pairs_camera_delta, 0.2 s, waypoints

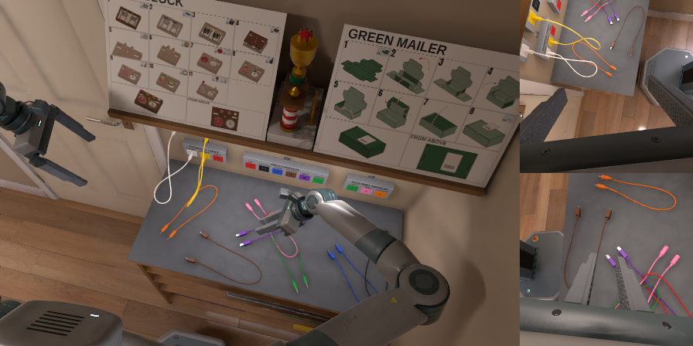R 8 173 1181, -62 37 69, 34 -67 66, 30. L -452 -37 938, 40 45 80, 9 85 -52, 128. Base. Camera 1285, 4 -52 -85

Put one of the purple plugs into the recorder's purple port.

R: position x=-10 y=+10 z=+31 rotation rx=+3.9 ry=-8.2 rz=-7.7 | L: position x=-2 y=-3 z=+0 rotation rx=-0.1 ry=+0.0 rz=+0.8 | base forward=+0 left=+0 turn_left=+0.0
